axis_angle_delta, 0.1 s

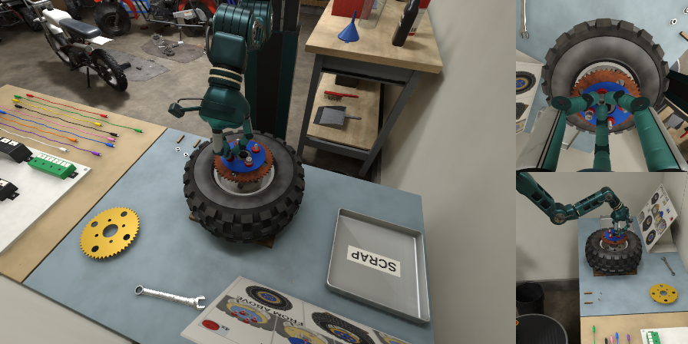R 598 30 227, 0 0 -100, -99 12 0, 9, tips 0 -13 152, 11 6 152, -11 6 152. Base. Camera 964 174 615, -63 -13 -77, -22 98 1

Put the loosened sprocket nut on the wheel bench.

position: 0.0 0.0 0.3; gripper: 0.0; thumb: 0.0 0.7 -0.3; index: -0.9 -0.5 -0.5; middle: 0.8 -0.5 -0.4
base: 0.0 0.0 0.0
